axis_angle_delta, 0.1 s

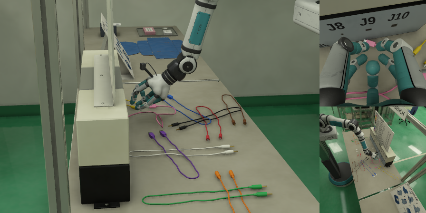R 674 -308 72, 73 -14 -67, -64 -48 -60, 28, tips 0 -24 146, 23 -8 147, 12 16 147, 13 -17 93, -19 -6 146. Base. Camera 814 1445 716, -12 -93 -35, -99 13 0

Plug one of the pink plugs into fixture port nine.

position: -1.9 1.2 0.6; rotation: -0.01 0.53 0.85 3.5; gripper: 2.8; thumb: 0.0 0.1 0.0; index: 0.0 0.0 0.0; middle: 0.0 0.0 0.0; ring: 0.0 0.0 0.0; little: 0.0 0.0 0.0
base: 0.0 0.0 0.0
